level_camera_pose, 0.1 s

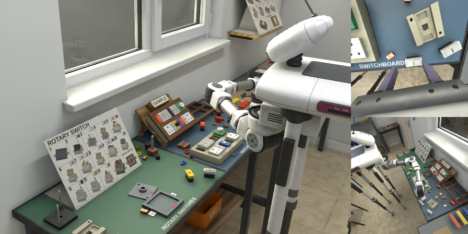R 454 881 1865, 0 100 0, 44 0 90, 63. Base. Camera 971, 1 42 91, 100 -3 0
R614720716500600500544500590063 B500500500

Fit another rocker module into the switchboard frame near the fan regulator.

R617722717500600500551500586063
